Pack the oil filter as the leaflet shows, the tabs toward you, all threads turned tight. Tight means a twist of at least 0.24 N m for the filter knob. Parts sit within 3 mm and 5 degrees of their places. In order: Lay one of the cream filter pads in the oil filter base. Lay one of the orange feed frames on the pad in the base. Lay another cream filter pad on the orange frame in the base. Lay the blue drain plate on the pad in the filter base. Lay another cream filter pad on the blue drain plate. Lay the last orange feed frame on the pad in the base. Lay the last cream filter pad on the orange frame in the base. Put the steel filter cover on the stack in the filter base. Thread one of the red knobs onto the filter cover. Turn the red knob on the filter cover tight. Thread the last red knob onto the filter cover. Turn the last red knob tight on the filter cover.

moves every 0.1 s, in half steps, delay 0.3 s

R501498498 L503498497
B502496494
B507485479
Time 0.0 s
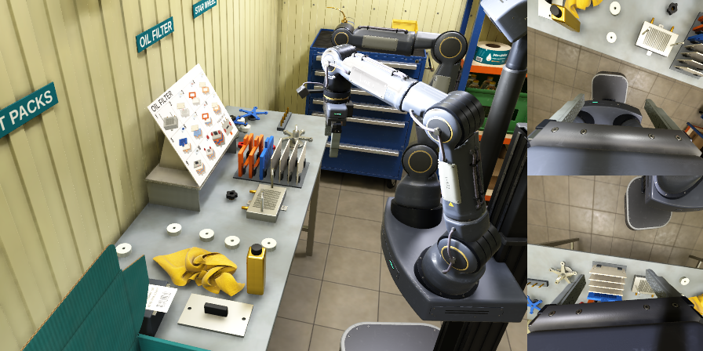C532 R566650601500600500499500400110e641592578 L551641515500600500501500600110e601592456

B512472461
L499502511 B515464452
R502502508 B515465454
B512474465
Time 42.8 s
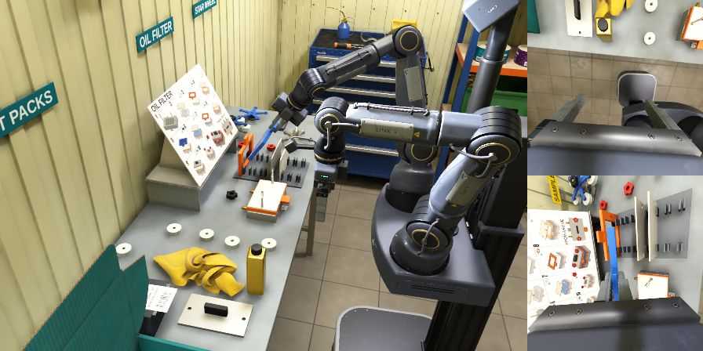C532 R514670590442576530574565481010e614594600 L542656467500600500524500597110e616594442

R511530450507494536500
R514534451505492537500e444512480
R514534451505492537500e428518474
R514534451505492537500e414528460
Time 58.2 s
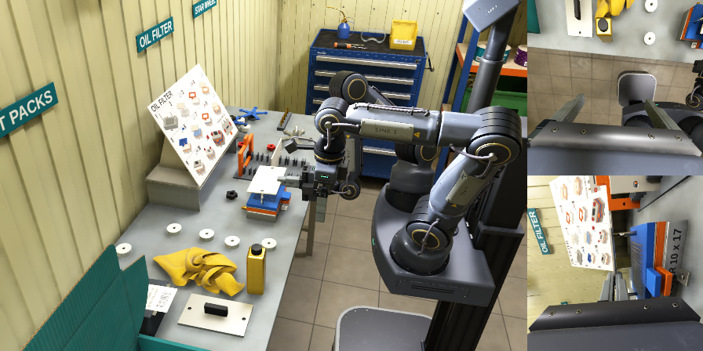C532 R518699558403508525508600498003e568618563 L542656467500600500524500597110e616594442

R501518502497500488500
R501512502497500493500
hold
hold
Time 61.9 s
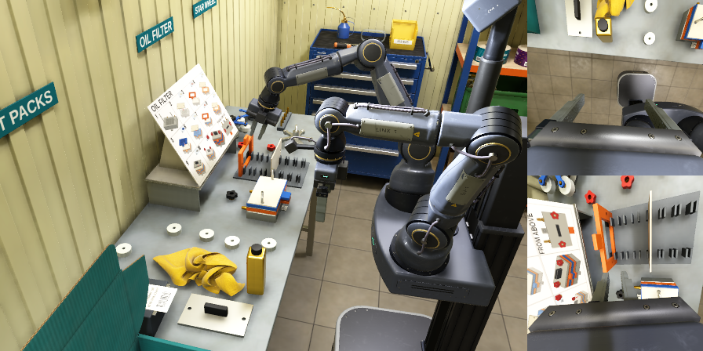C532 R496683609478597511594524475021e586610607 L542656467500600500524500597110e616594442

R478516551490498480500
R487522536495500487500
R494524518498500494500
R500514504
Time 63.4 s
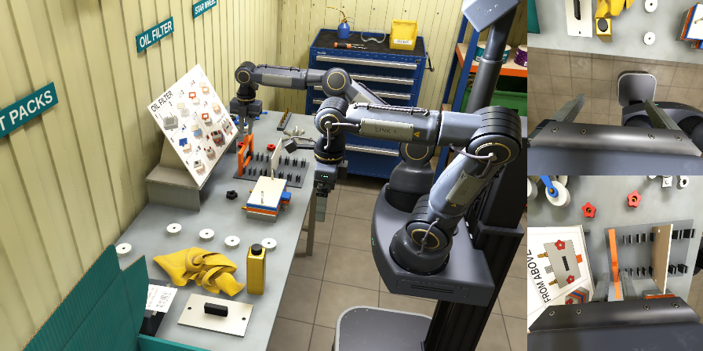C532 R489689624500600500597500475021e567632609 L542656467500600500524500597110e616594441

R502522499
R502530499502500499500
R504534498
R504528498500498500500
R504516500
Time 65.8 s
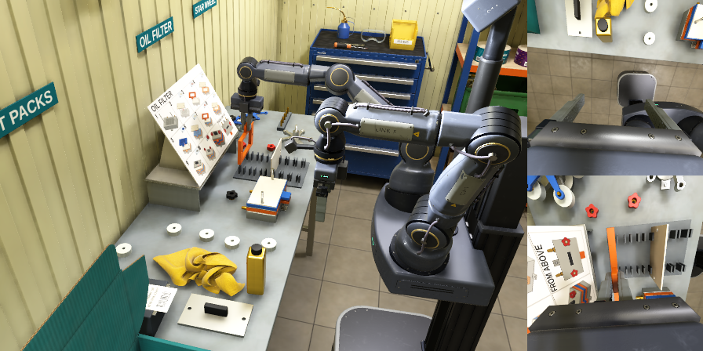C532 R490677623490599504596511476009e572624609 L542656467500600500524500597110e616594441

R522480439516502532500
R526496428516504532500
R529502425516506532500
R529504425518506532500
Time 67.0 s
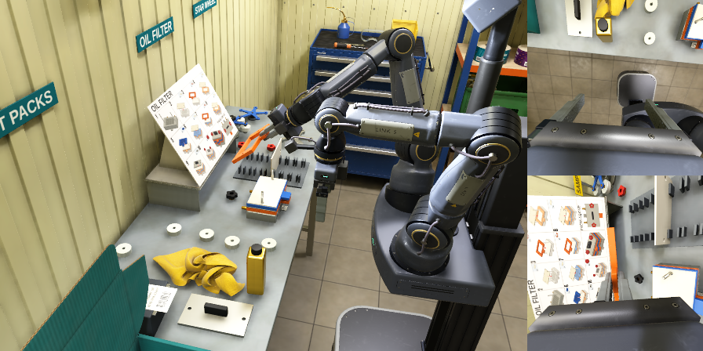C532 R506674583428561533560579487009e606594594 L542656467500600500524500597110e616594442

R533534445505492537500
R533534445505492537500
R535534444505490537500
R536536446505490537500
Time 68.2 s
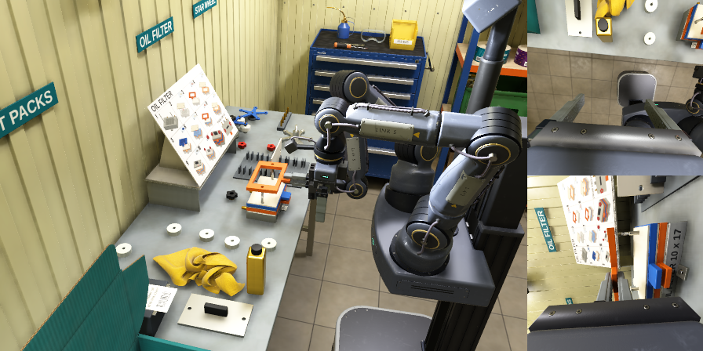C532 R522695557403504524504600500009e568618562 L542656467500600500524500597110e616594442

hold
hold
R502500504501500502500
hold
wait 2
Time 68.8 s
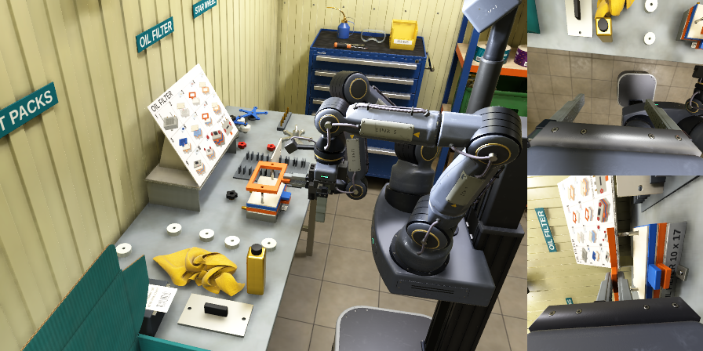C532 R522695557403504524504600500009e568618562 L542656467500600500524500597110e616594442

R503498501498502501500
R502500499499502503500e504498483
R502502499e504500474
R504506498e502504473
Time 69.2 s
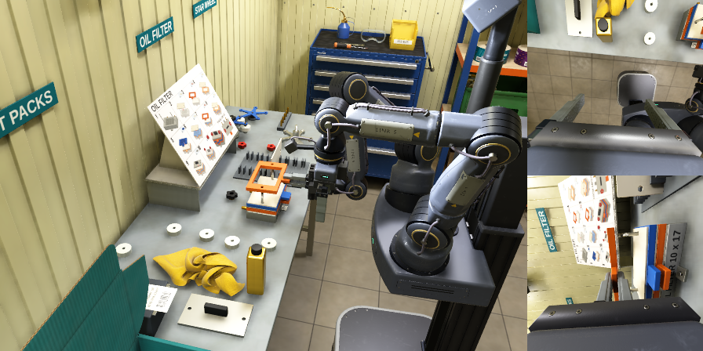C532 R522695557403504524504600499009e568618562 L542656467500600500524500597110e616594442

R503512501
R503518501499500498500
R503528501498502494500
R503538501497502493500
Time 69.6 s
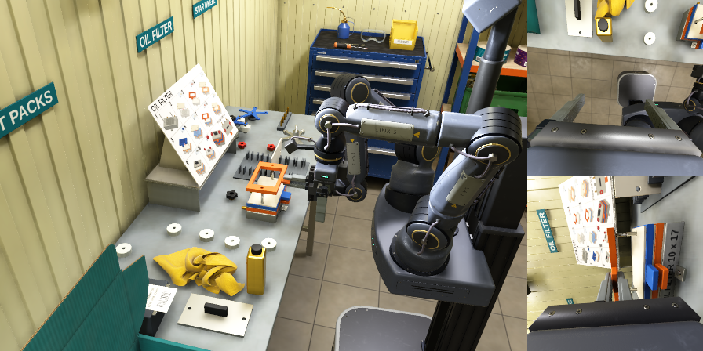C532 R522697557403503525503600499009e568619557 L542656467500600500524500597110e616594442

R501532502500500494500
R501520502500500496500
R501508502499500498500
hold
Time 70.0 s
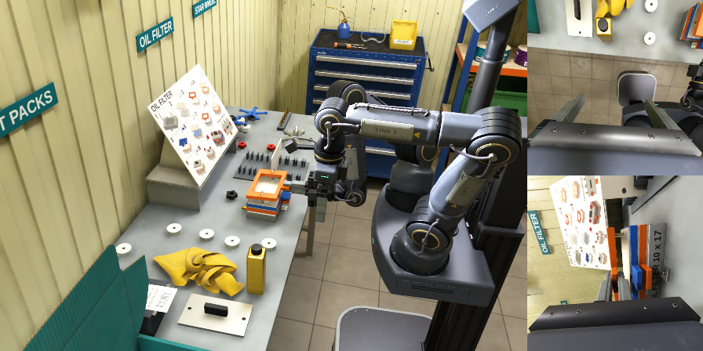C532 R522704557403508525508600498010e565624556 L542656467500600500524500597110e616594442

hold
hold
R501498502500500500510
R501498502500500500507
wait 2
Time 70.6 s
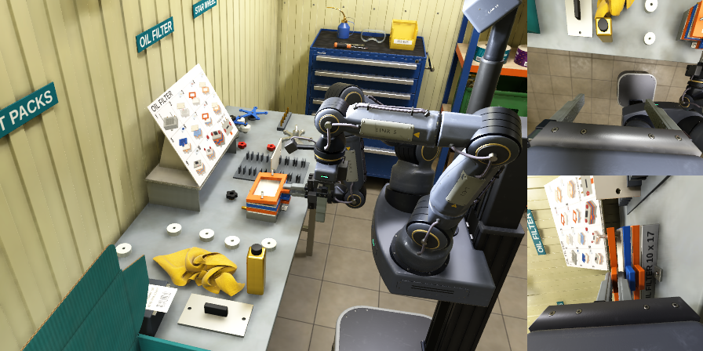C532 R523705557404509525508600498009e564624556 L542656467500600500524500597110e616594442

hold
hold
hold
hold
hold
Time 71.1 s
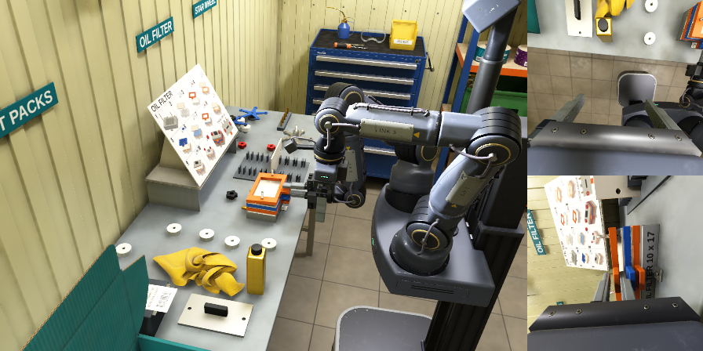C532 R522705557404509525508600498017e564624556 L542656467500600500524500597110e616594442

hold
R504498500
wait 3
R514500498e507498480
R530498494e513496460
R540496492498500496500e517490467
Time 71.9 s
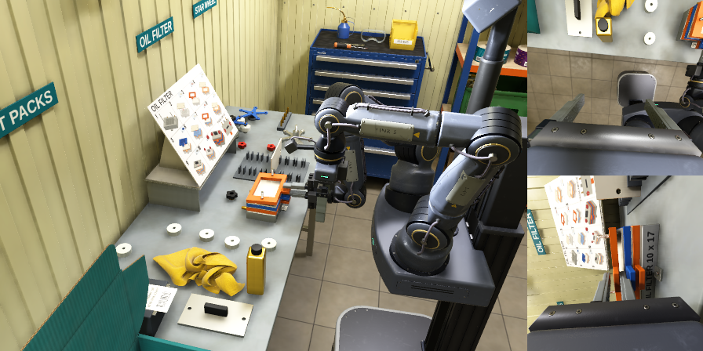C532 R523705557404509525508600498017e564624556 L542656467500600500524500597110e616594442

R542490496499504492500
R531480502497508482500
R518472507495510472500
R512468512494510466500
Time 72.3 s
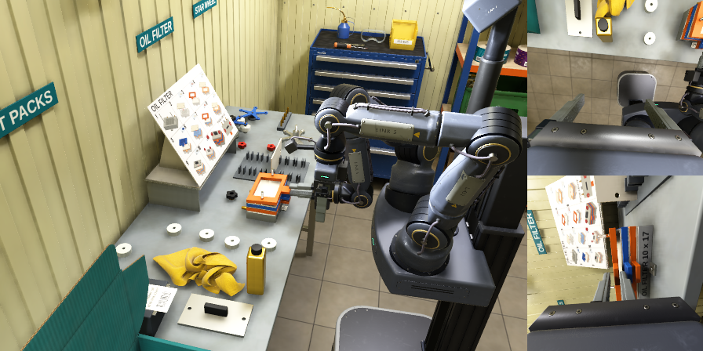C532 R530704555404512526512599497016e568622550 L542656467500600500524500597110e616594442

R511466515494510466500
R507466523492508466500
R501466532492506464500
R489466546492504464500
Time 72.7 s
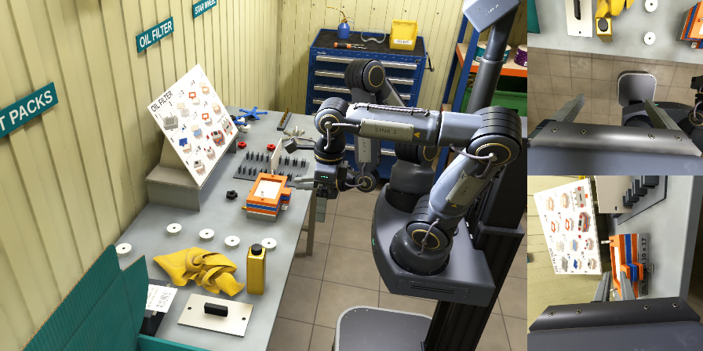C532 R533698558412535532534594492016e582604565 L542656467500600500524499597110e616594442

R482466555492500464500
R482468560492500464500
R482466560492500464500
R479466559492498464500
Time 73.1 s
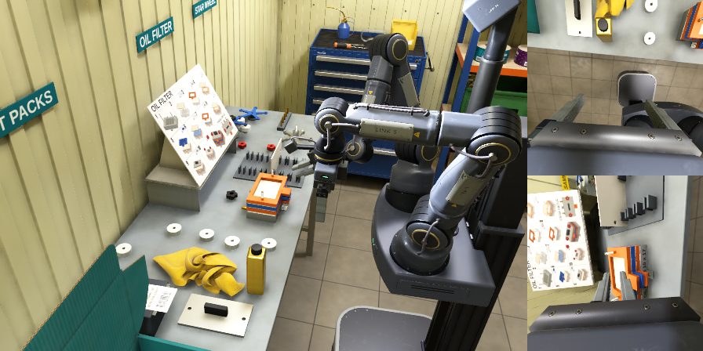C532 R530691567426559532557581485016e603594587 L542656467500600500524499597110e616594442

R480470561490498465500
R483480563490498465500
R486492565488498466500
R487506566488498466500
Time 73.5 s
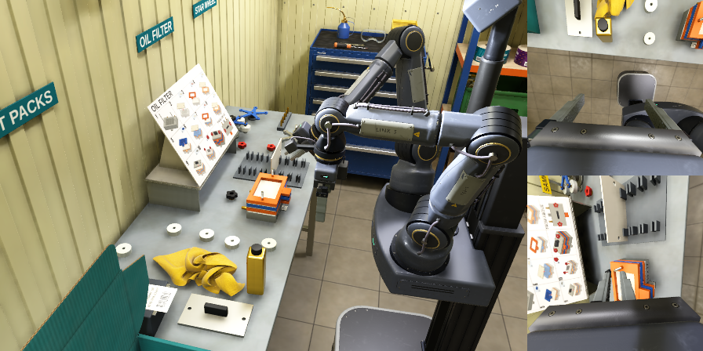C532 R526684580444578527576561480016e614593596 L542656467500600500524500597110e616594442

R489516567486496467500
R490522569484496468500
R491526571484496468500
R492526568484496468500
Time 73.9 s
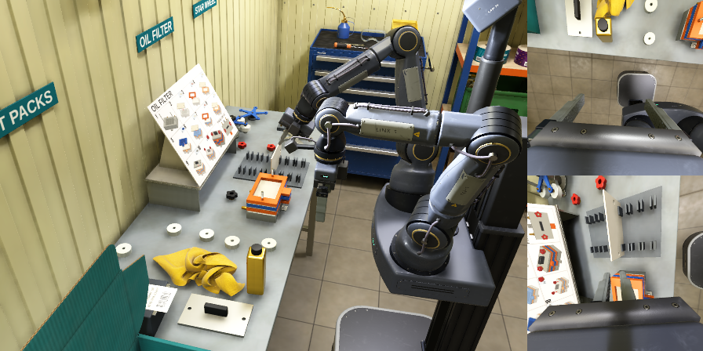C532 R522684595466592517589538476016e611595601 L542656467500600500524500597110e616594442

R492524568485498469500
R493528561487498473500
R494532548490498480500
R496532526495498489500
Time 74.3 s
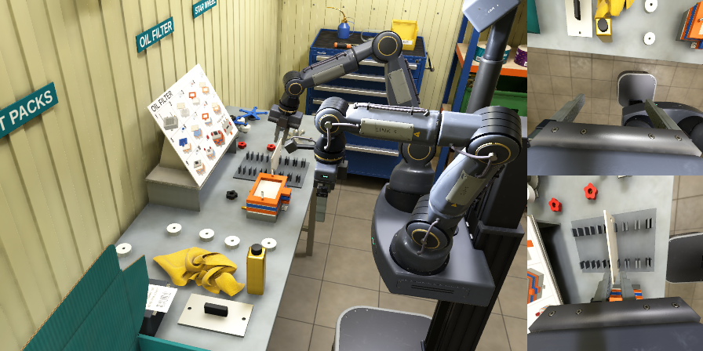C532 R519690610489599505596511475016e599603608 L542656467500600500524500597110e616594442

R500528511
R503516503501500497500
hold
hold
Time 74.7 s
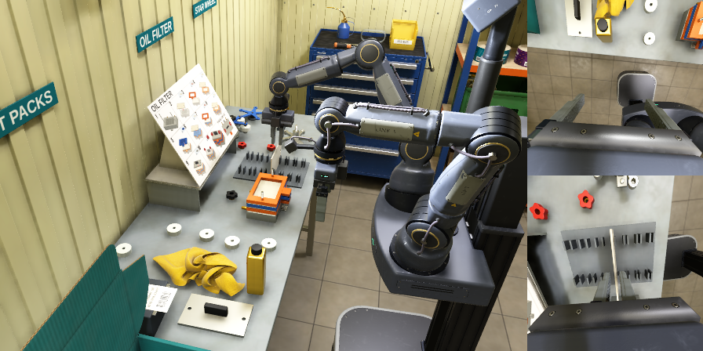C532 R518697617500600500597500476016e591609612 L542656467500600500524500597110e616594442

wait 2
R502506499
R502514499501500502500
R502520499
R501522497
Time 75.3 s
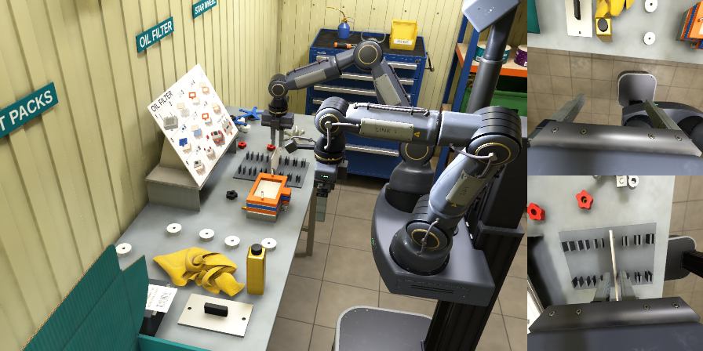C532 R518698617500600500597500476016e590609612 L542656467500600500524500597110e616594442

R501520497
R502512499
hold
hold
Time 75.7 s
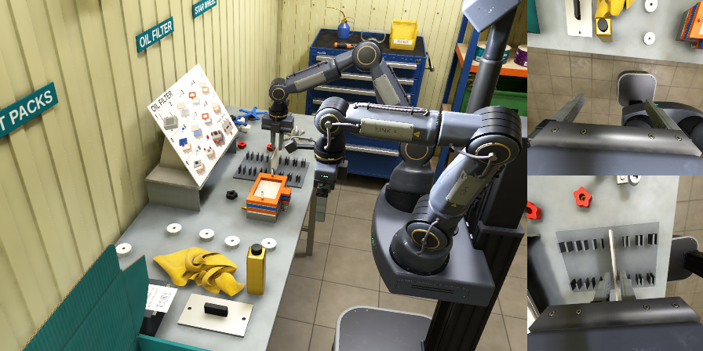C532 R518703617500600500597500476016e589610612 L542656467500600500524500597110e616594442

R502498499501500502484
hold
hold
hold
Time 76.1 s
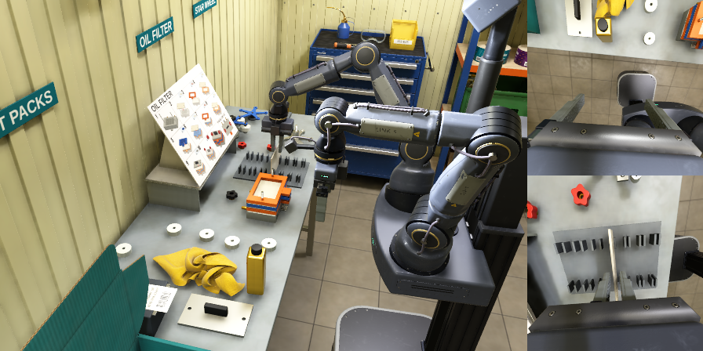C532 R518703617500600500597500476016e589610612 L542656467500600500524500597110e616594442

hold
hold
hold
hold
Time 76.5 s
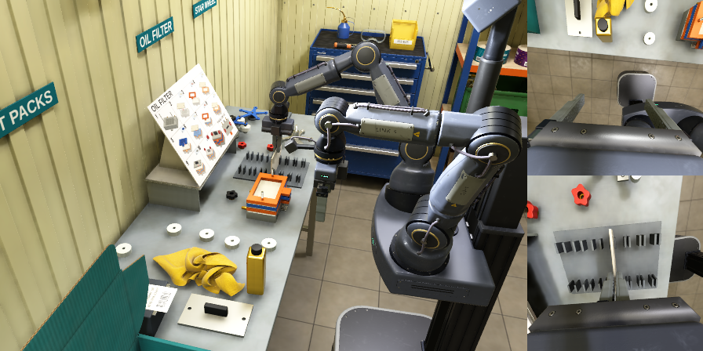C532 R518704617499600500597501476003e589610612 L542656467500600500524500597110e616594442

R502480499
R502460499
R502434499501500502500
R503416497501500508500
R505404491505500517500
R508406484507500527500
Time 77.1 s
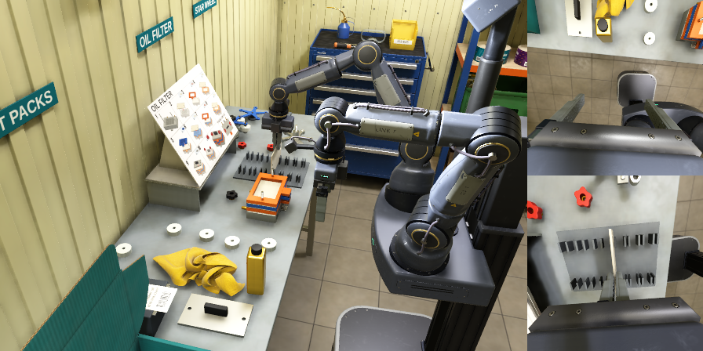C532 R518698617499600501597501476003e592608611 L542656467500600500524500597110e616594442

R505426472511502530500
R501448461514502533500
R497476451516504532500
R495492441518504532500
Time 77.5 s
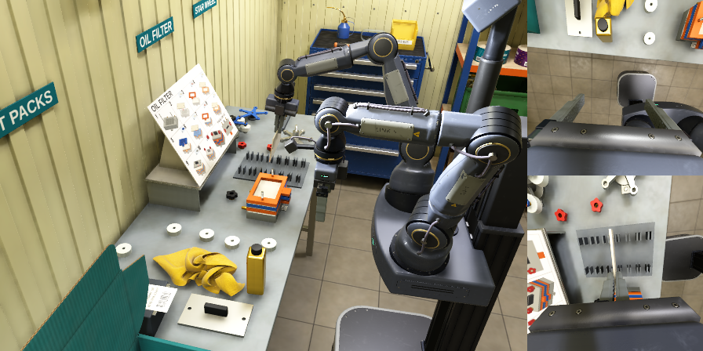C532 R519676614480598506595521476003e607599607 L542656467500600500524500597110e616594442

R494500440518504532500
R496500439516506532500
R496500439515506531500
R496498439518504532500
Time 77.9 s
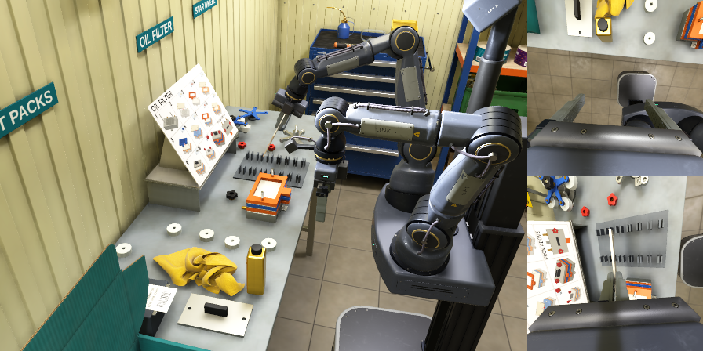C532 R518673601457588520586546478003e615595602 L542656467500600500524500597110e616594442

R496504439516502532500
R498510442512500534500
R499518446508498536500
R501526452507496536500
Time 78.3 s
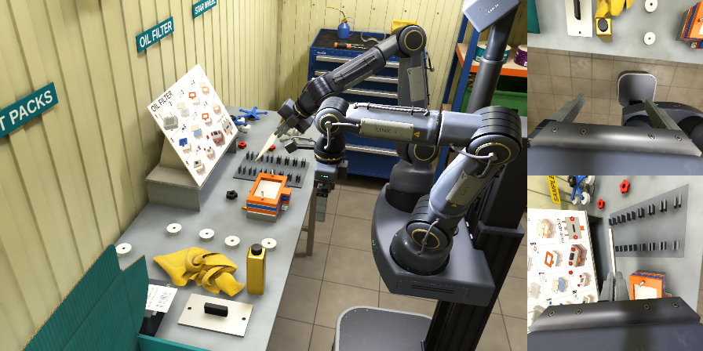C532 R517674590441575530574565482003e615593597 L542656467500600500524500597110e616594442

R503530451507494536500
R502530449505492537500
R502530449505490537500
R502532449505490537500
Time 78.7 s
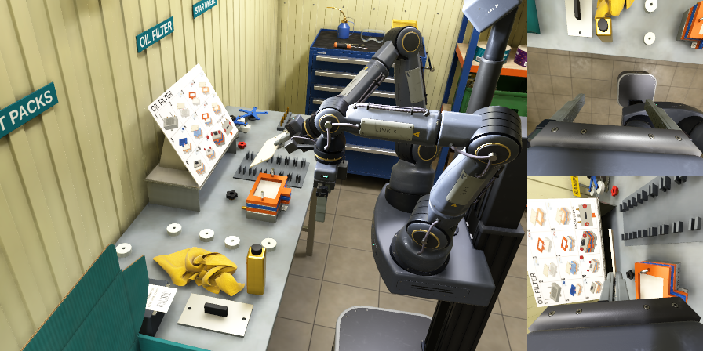C532 R516680576421552533551585489003e606594591 L542656467500600500524500597110e616594442

R503530451502492536500
R506532452503492533500
R505532461504492531500
R505532472505494526500
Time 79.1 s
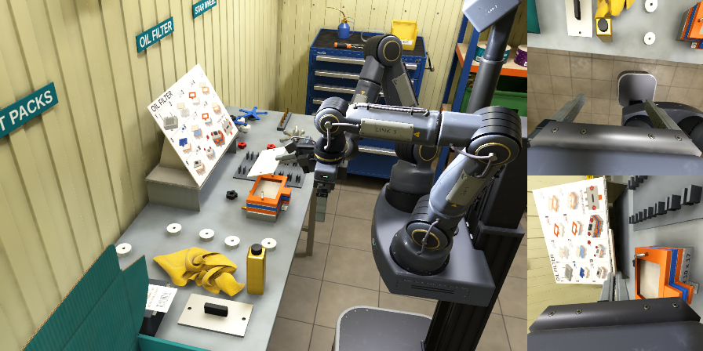C532 R517686566409530529530595495003e587601580 L542656467500600500524500597110e616594442

R505528485503496516500
R504520494502498510500
R503510501
hold
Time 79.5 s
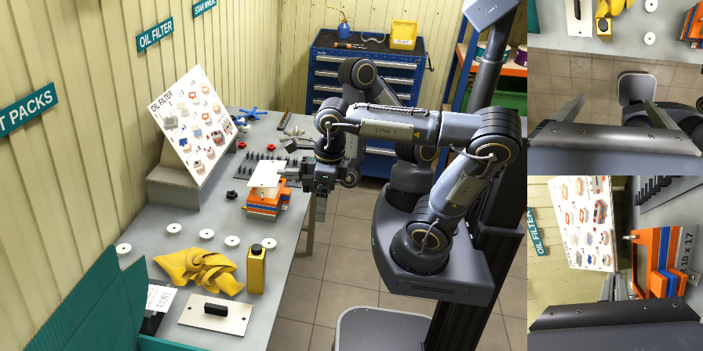C532 R518694558403510524510599498003e570614567 L542656467500600500524500597110e616594442

hold
hold
R503500503498502501500
hold
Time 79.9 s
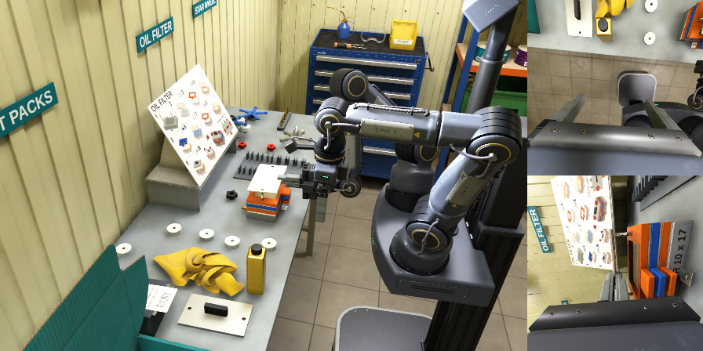C532 R518696558403507524507600499003e568617566 L542656467500600500524500597110e616594442

R503504501498502501500
R503508501499502498500
R501512502499500492500
R501512502497500488500
R503512501496500484500
